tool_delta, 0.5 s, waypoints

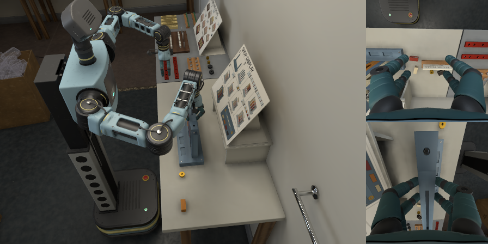R 8 921 901, -2 100 4, -100 -2 -9, 23, tips 19 -20 130, 19 20 130, -19 20 130, -19 -20 130. L -135 942 1291, -1 100 0, -10 0 100, 69, tips 18 43 131, 19 -43 131, -19 -43 131, -19 43 131. Base. Camera 1180, -3 73 68, 100 4 0

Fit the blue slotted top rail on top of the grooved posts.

R500500514500500500485t500520492i500466482m500466482r500533482 L500499500500500500499t500501500i500500500m500500500r500501500 B500500500
